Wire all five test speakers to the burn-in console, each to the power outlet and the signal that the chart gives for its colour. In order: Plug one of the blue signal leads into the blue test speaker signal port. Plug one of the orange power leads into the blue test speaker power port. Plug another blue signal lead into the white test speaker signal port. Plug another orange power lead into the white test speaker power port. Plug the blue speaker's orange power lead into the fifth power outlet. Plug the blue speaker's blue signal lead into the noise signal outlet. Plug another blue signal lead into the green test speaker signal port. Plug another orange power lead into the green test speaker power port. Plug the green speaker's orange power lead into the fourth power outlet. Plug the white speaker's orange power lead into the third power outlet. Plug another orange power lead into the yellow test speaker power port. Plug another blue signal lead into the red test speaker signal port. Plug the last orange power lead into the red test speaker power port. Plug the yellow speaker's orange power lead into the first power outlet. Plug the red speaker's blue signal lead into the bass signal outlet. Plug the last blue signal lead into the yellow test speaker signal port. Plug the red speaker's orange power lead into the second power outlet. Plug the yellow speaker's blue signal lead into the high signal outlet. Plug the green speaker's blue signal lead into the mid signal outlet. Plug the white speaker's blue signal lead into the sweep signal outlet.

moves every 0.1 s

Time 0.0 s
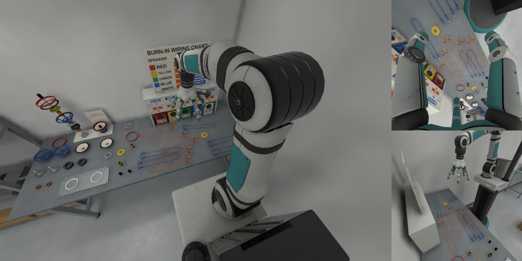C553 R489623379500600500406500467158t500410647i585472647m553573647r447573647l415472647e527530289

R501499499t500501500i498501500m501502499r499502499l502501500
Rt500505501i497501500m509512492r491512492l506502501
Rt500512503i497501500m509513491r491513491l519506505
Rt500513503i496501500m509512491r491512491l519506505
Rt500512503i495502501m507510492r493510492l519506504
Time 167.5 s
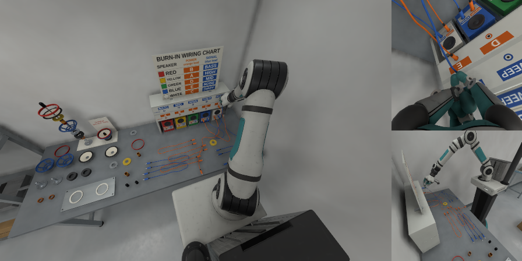C553 R550668441482579558476439575016t500536565i486513584m506501641r494501641l515503579e545551330

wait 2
Rt500498528
Rt500498527
Rt500498527
Rt500497527
Rm497504502r503504502
Rt500498527m502509501r499509501
Rr499509501
Rm503508501r498509501
Rt500497527m505510502r495510502
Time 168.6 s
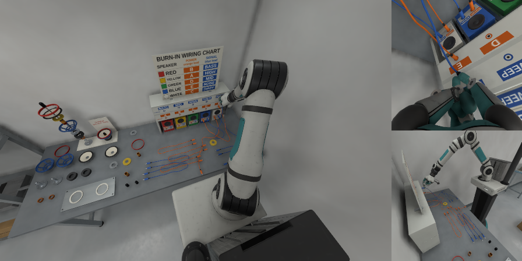C553 R550668441482579558476439575024t500536565i485513584m508509643r493509643l515503579e545551330

Rm506510503r493510503
Rt500496527m507510503r493510503
Rm506508502r494508502
hold
hold
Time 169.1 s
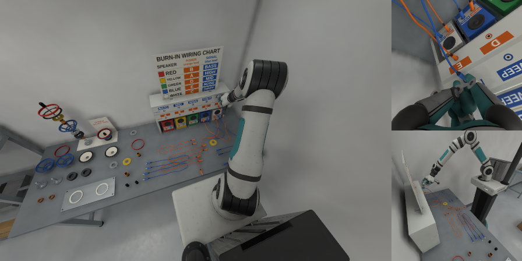C553 R550668441482579558476439575043t500535564i486513584m516522646r484522646l515503579e545551330

R500496499t500498528
R500492499
R500490499
R500491498
R500494499
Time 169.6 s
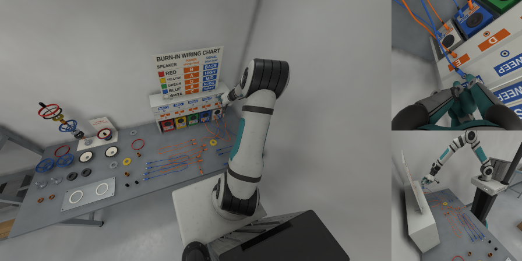C553 R550664441482579559476439575046t500536565i486513584m517523646r483523646l515503579e545549328

hold
Rt500496527
hold
Rt500497527m495493501r505493501
hold
Rm494493500r505493500
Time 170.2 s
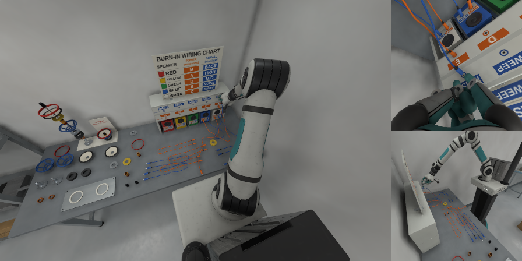C553 R550664441482579558476439575039t500535564i486513584m514519648r486519647l515503579e545549328

hold
hold
Rt500497528
Rm500499500
hold
Rt500496527
Rt500497527
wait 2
R500502497503499502500
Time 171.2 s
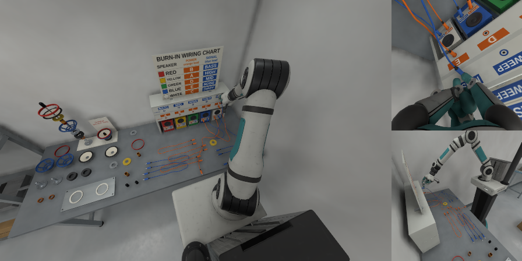C553 R550664442481579559476438575033t500536565i486513584m511515647r489516647l515503579e545549328

R501505495506499503500
R502508493507499503500
R502507494507500502500t500496527
R501505497t500496527
R500502501t500496528
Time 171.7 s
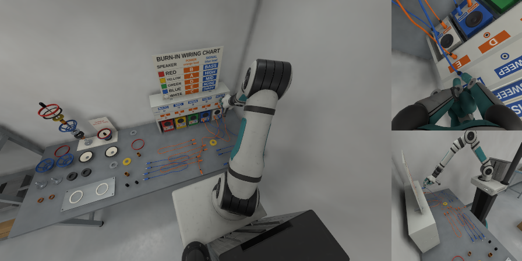C553 R550668440478572566478431568032t500535564i486513584m511515647r489516647l515503579e547550328

R499501503501500500500t500498528
R499500504
R499499503
hold
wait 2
Rm492490495r507490496
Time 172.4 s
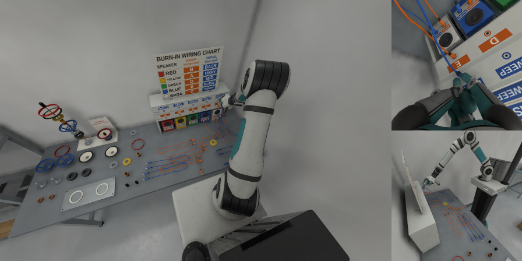C553 R550668442478571566478430568033t500537565i486513584m511515647r489516647l515503579e547551330

Rt500496527
Rm492490495r507490496
Rt500497527m493490494r508490495
Rm493492495r508491494
hold
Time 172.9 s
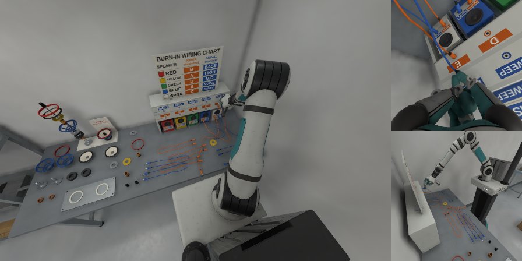C553 R550668442478571566478430568016t500535564i485513584m506502642r494502643l515503579e547551330

hold
hold
hold
Rm504513505r497512504
Rm501509501r499510501
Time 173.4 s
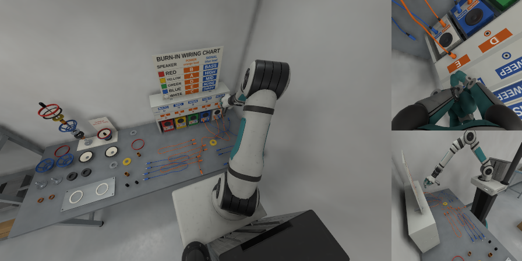C553 R550668442478571566478430568016t500535564i485513584m506501642r493502642l515503579e547551330

Rm501509501r499509501
Rm503508500r496508500
Rm505509502r494509502
Rt500498527m506509503r494510502
Rt500498527m507510503r493510503
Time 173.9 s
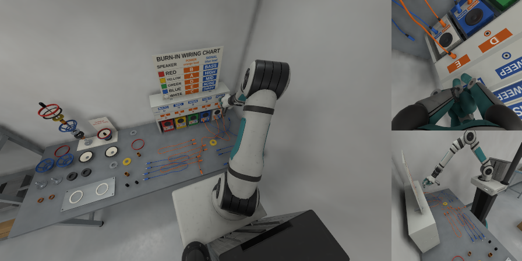C553 R550668442478571566478430568033t500535563i485513584m511515644r488516645l515503579e547551330

Rm506508502
Rt500498527r497504501
Rt500498527
hold
hold
R500496498t500497527
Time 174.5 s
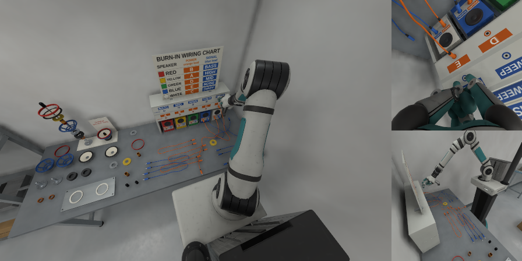C553 R550668442478571566478430568046t500536565i485513584m517523647r483523646l515503579e547551330

R500492498
R500490499
R500491499
R500494499t500496527
Rt500496527
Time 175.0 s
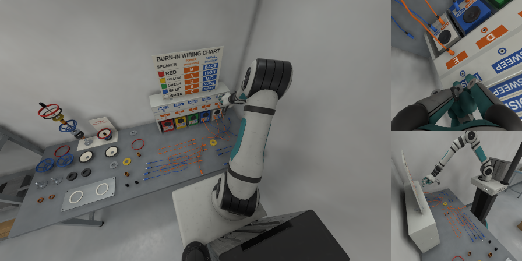C553 R550664441478571566478430568045t500535564i485513584m517523647r483523646l515503579e546549328

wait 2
R501498498t500498528
R501496496
R502492492
R504488488
R507485483
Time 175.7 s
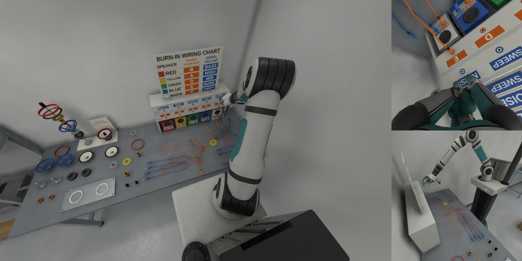C553 R551662439478571566478430568046t500536565i485513584m517523647r483523646l515503579e546547325

R509487481499501500500
R512498484498501500500t500496527
R515512492498502500500
R518530503497503500500
R519541512496504500500t500498528
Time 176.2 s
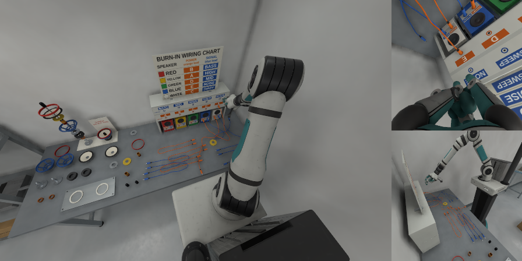C553 R558665434480573565480432571045t500535564i485513584m517523647r483523646l515503579e549547324

R520549516496504500500
R520550517497504500500
R521550517498504499500
R520550517499505499500
R520550517499505499500
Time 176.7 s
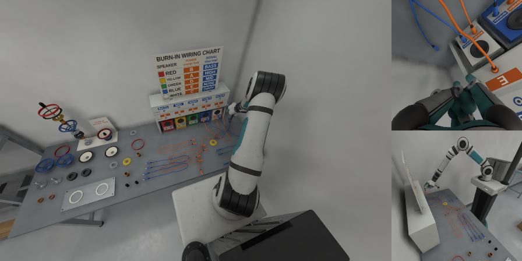C553 R568692443485577562485437576046t500537565i485513584m517523647r483523646l515503579e556567341

R520550517500504498500t500496527
R518545515500503498500
R515538513500503498500t500497527
R511526510501503499500
R507516505501502499500
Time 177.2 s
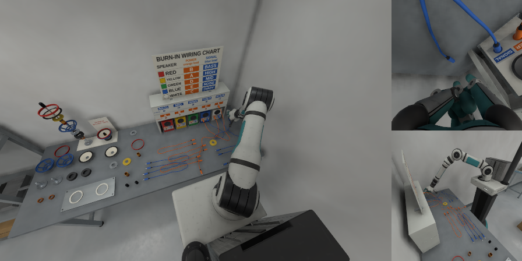C553 R577715451490578561489438577046t500535564i485513584m517523647r483523646l515503579e561587350

R503506502
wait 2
Rt500497527
Rt500496528
hold
Rt500497528
R499498499t500498528
hold
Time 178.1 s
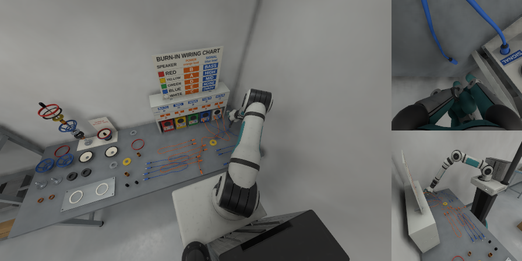C553 R578717452491578562489437577046t500536564i485513584m517523647r483523646l515503579e561589351

hold
hold
R500503498
R500509497
R501517496t500496527
R501521496
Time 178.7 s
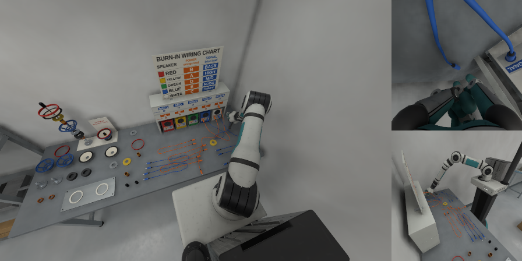C553 R578722451491578562489437577046t500535564i485513584m517523647r483523646l515503579e562592352

R500520497501500500500t500497527
R499516498
R500509499
R500504499
hold
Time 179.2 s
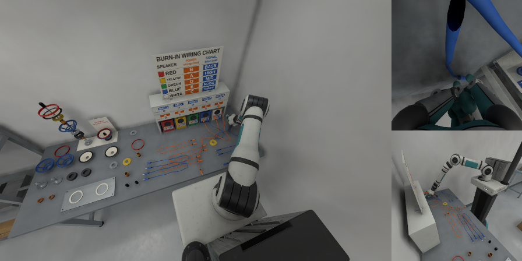C553 R578729450491578562489437577046t500536565i485513584m517523647r483523646l515503579e563598353

hold
Rt500497527
Rt500496528
Rm495493501r505493501
Rt500497528m495492500r506492499
Rt500498528m492489496r508489496
Rm490487493r509487493
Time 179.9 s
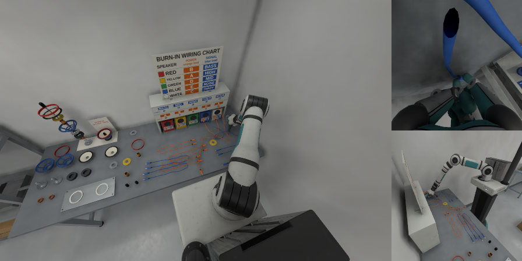C553 R578728451491577563489437577034t500536564i485513584m512516646r488515645l515503579e563598353

Rm490486491r509487492
Rm489487490r511488491
Rm487489490r513490490
Rm484491489r516492489
Rt500496527m481494489r519494489
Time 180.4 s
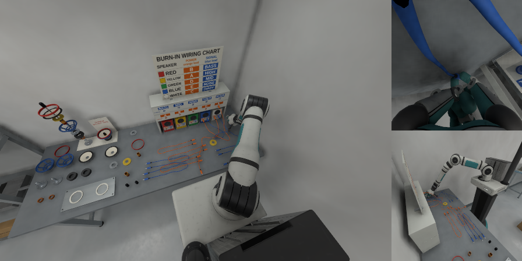C553 R578728451491577563489436576025t500536565i485513584m511507642r489507641l515503579e563598354

Rr518495490
Rt500497527
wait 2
R500500497
R500496497
R500488497
R499479498
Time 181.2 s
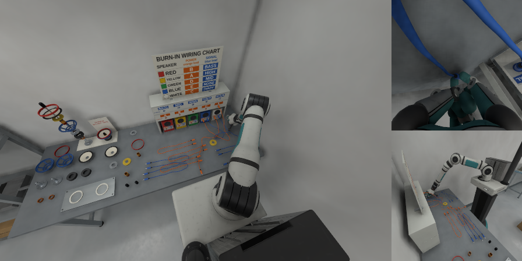C553 R578725450491577563489437577024t500536565i485513584m510507642r489506641l515503579e563596353

R499468497
R499460493500500501500
R500453490
R499450487
R497448485
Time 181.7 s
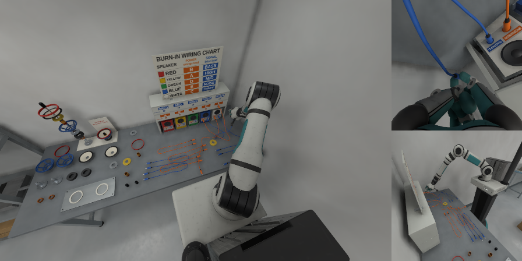C553 R578702446491577563489436576024t500535564i485513584m510507642r489506641l515503579e561578346

R495449484
R491451484500499501500
R485453483501497501500
R478455483501496500500
R472458483500495500500
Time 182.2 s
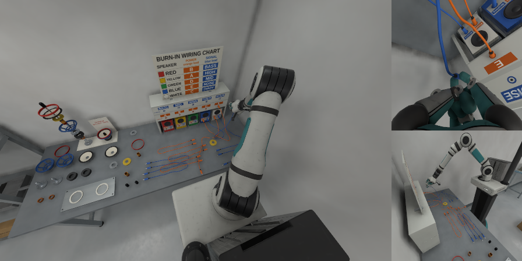C553 R570677438488576563487435575024t500536564i485513584m510507642r489506641l515503579e555557333

R467465485499495500500
R464474488499494501500
R465483496499494501500
R469490504498495501500
R477495511499496500500
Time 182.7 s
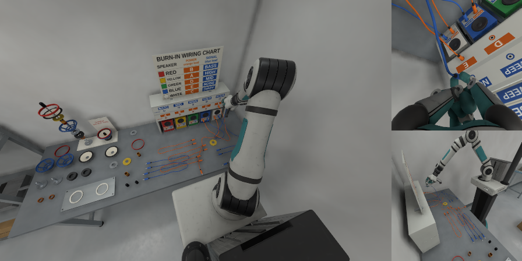C553 R553667436482578560480437575024t500536564i485513584m510507642r489506641l515503579e547548326

R486498514
R493499511
R497499507
R499499503
hold
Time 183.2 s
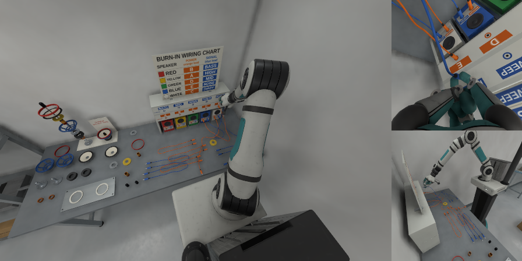C553 R550667441481578560479437575023t500535564i485513584m510507642r489506641l515503579e546550329

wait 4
R501499499
hold
hold
hold
R498498502498499500500
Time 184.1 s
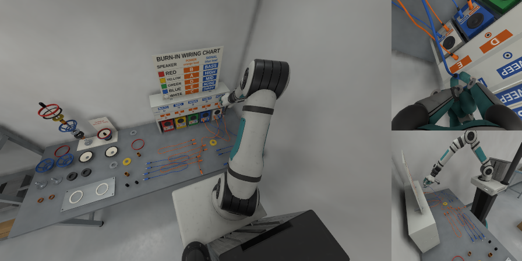C553 R550667441481578560479437575023t500535564i485513584m510507642r489506641l515503579e546550329

R496496505497499499500
R496496507497499499500
R497497507498499499500
R498498506
R498498504
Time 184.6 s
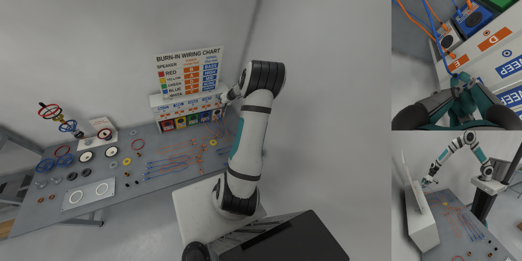C553 R549666444481580556477441577024t500536564i485513584m510507642r489505641l515503579e545552331

R498498504
R498499504
R498499505
R498498505
hold
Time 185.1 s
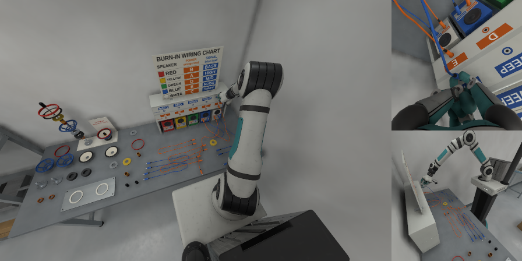C553 R548666447481580556477441577022t500535564i485513584m510504640r489503640l515503579e544553332

hold
hold
R500498502
R499498503
R499498504
R499498505
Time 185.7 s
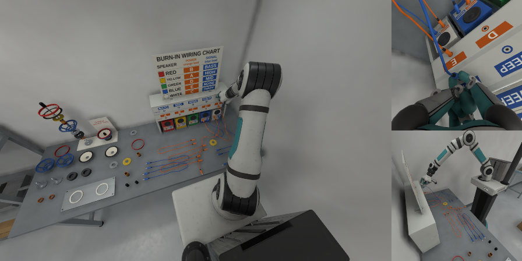C553 R547666448481580556477441577021t500535564i485513584m510502639r489500638l515503579e544554333

R499498506500500500500
R499498505
hold
R500499500
R501499497
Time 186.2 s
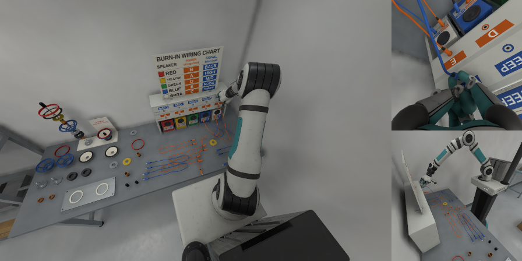C553 R547666449481581556477441577021t500535564i485513584m510501638r489500638l515503579e544554334

R502500494
hold
hold
hold
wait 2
R501498498
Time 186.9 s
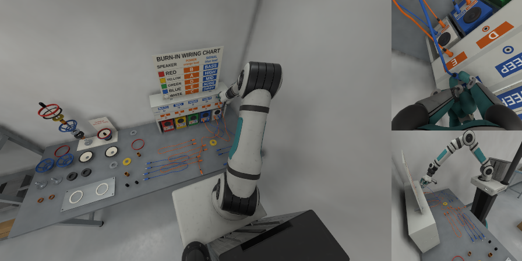C553 R548666448481581556477441577022t500536564i485513584m510504640r490502639l515503579e545553333

hold
hold
hold
Rt500498527m504507500r496508500
Rt500498527m503508500r497508500
Rm502508500r498509500
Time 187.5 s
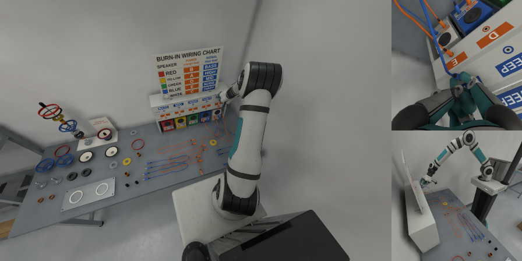C553 R548666447481581556477441577026t500536564i485513584m512508640r488507639l515503579e545553332

Rm504510502r495511503
Rm501506504r499506505
Rt500498527m498501503r503500503
R500499499m493495500r507495500
Rm492496500r508495500
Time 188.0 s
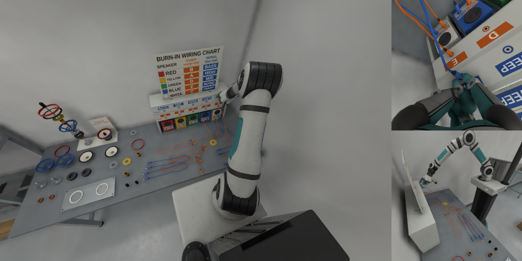C553 R548666447481580556477441577031t500536564i485513584m512514643r489513643l515503579e545553333

Rm494496500r502499502
Rm497500502r500502503
Rm499503503r499505504
Rm501506504r498508505
Rt500497527m504509504r498505503
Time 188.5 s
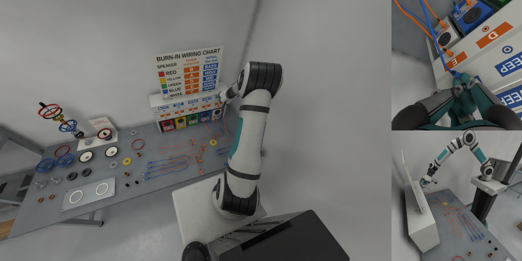C553 R548666447481580556477441577032t500537565i485513584m509514646r489515647l515503579e545553333

R501500496501500500500t500496527m505508503r498503500
R502501493502500500500m506506501r498502498
R503501490503500501500m505502499r499499497
R504501488503499501500m499496498r501498499
R499498502499500499500t500498528m497495498
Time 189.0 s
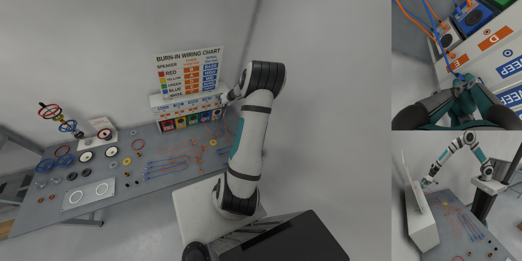C553 R549667444480578559477438575038t500535564i485513584m515519647r487517646l515503579e545552331

Rm496496499r502498501
hold
Rm498499500
hold
R501499498r502499499
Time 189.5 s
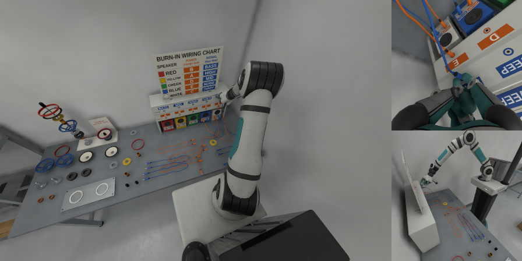C553 R548666446481580557477440576034t500537566i485513584m511515647r489515647l515503579e545553332

R501500495501500501500r501499499
R503500490503499502500
R504500487504499502500t500497527m499499500
R504500487504500501500
R504502489503500500500
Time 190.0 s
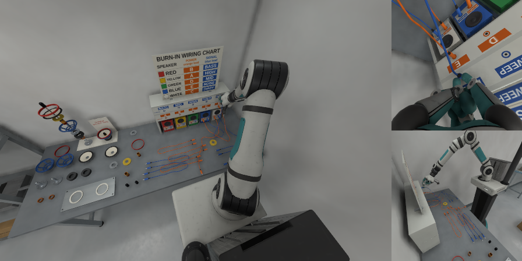C553 R550667442479576561478436573032t500536564i485513584m511515647r489514646l515503579e546551329

R503504491502500499500
R502504495
R500502499501500500500
R499501503
R498500504t500496527
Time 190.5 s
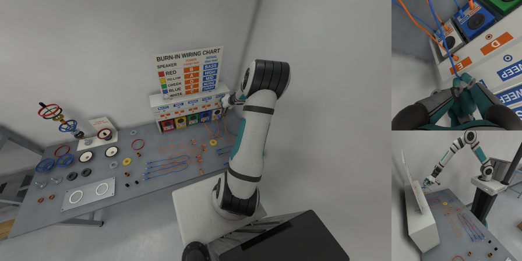C553 R550669440480575563477434572032t500537565i485513584m511515647r489514646l515503579e546551329

R498499503m500500499
Rt500497527m500501499r500501500
Rr500502501
Rm500503501r500504502
Rm500504502r500505502
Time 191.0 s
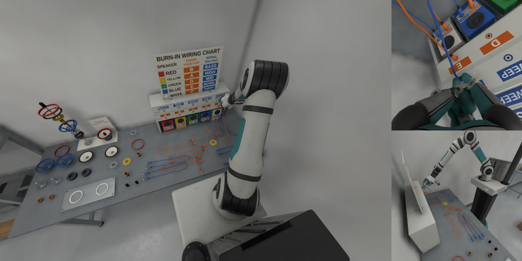C553 R550669441480575563477434572032t500536564i485513584m511514646r489514646l515503579e546551330

Rr500505502
Rt500497527m494494500r506494499
Rm492493498r508491496
Rt500496527m492492497
Rm489490493
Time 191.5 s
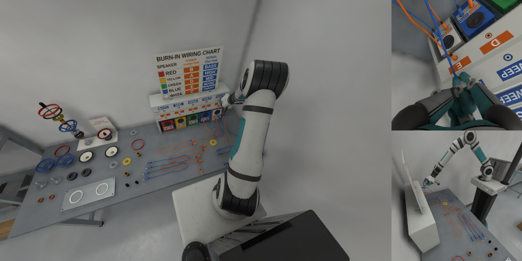C553 R550669442480575563477434572025t500536564i485513584m509510647r491510646l515503579e546551330

Rt500497527m487489491
Rm488491491
Rm489493493
hold
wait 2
R500498500
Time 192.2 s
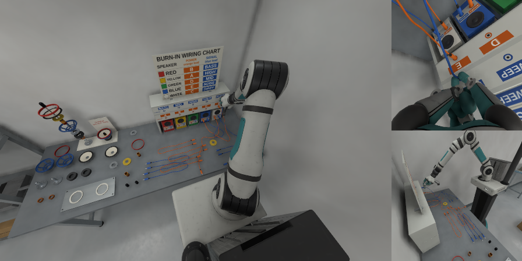C553 R550668442480575563477434572024t500536565i485513584m507508646r489508646l515503579e546551330

R500497502
R499496504
R498495506
R497495507
R497496508
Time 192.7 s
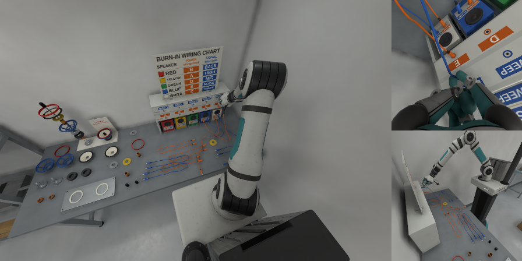C553 R549667445480575563477434572019t500536564i485513584m507500642r489501643l515503579e546552331

R497496507m491501497r508505500
R497496506m491503499r507508502
Rm492505500
R498497504r506510503
Rt500498527
Rt500498527m493506501r506511504
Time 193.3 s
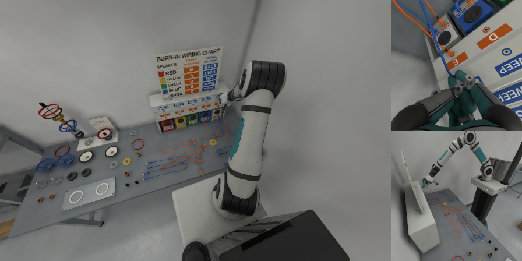C553 R548666446480575562477434572020t500535564i485513584m506498641r489499641l515503579e545552331

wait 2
R498497505
R497497506
R496496506
R496496507
R496496507
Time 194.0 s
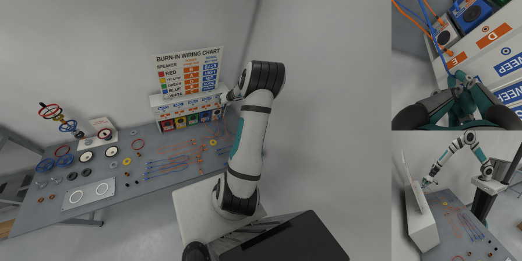C553 R548666446480576562478434572020t500535564i485513584m506497640r488497641l515503579e545552332

R496496507
R496496506
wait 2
R497496506
R496495506
R496495507
